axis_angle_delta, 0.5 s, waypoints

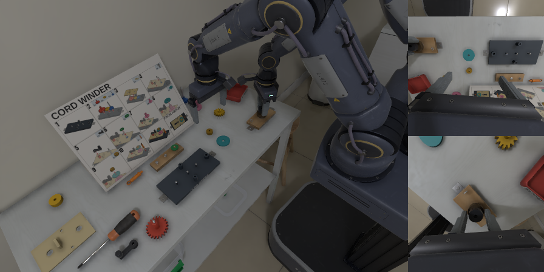R 426 90 54, 0 0 -100, 86 -51 0, 41. L 472 317 164, 0 0 -100, 0 100 0, 110. Base. Camera 5 697 696, 55 -40 -74, -66 -75 -8

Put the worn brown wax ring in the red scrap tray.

right position: 0.0 0.0 0.0; rotation: -0.69 0.72 0.00 0.1; gripper: 0.1
base: 0.0 0.0 0.0
